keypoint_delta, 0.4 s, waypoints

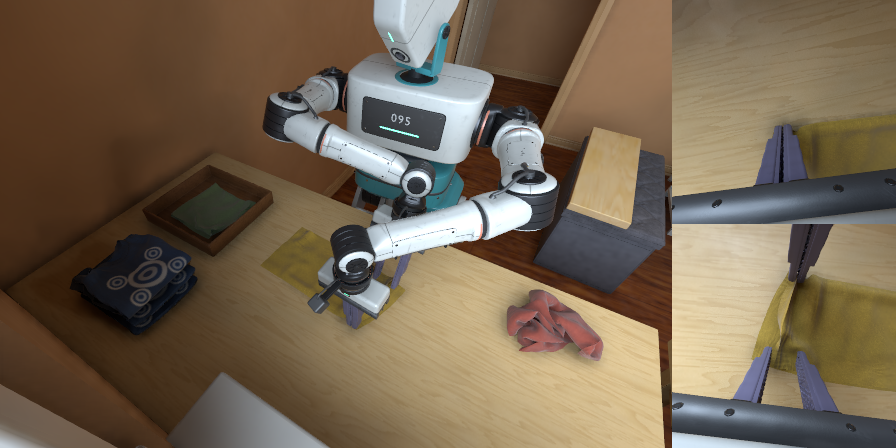R 118 664 482, -16 96 -21, -81 -1 58, 37. L 38 671 375, 5 100 7, -82 0 58, 2. Base. Camera 690, 0 71 70, 100 0 0

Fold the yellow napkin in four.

R514485488474500498470488506 L500500500504500497497500503 B500500500
